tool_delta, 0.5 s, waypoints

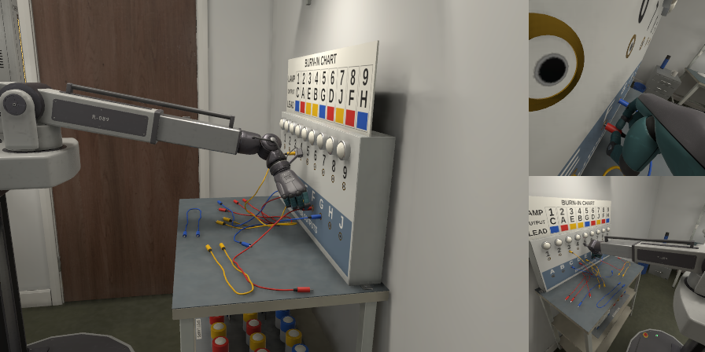R 132 377 1125, 35 93 9, 26 -1 -96, 0, tips 19 39 104, 19 57 104, 7 32 70, -8 29 64, -17 31 57. Base. Camera 469, 1 23 97, 100 -2 0

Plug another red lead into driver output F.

R508500503500501500500t504523480i504482487m500500500r500500498l501500501 B500500500
